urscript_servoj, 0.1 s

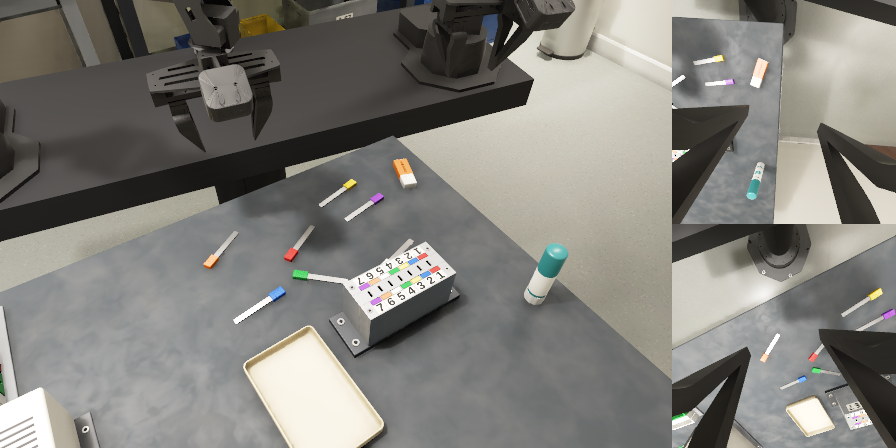R joints 54 28 63 0 89 55, 345 -68 142, 0 1 -100, 2 100 1, 66. L joints 30 4 88 3 88 28, 383 270 193, -2 -5 -100, 3 100 -5, 66. Camera 878 -126 534, -63 25 -74, 37 93 -1
servoj([0.9504, 0.4817, 1.0985, 0.0086, 1.5551, 0.9651]) # right
rq_move(0) # right
servoj([0.5240, 0.0644, 1.5367, 0.0571, 1.5355, 0.4956]) # left
rq_move(0) # left

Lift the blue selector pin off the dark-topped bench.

rq_move(95) # right
rq_move(95) # left
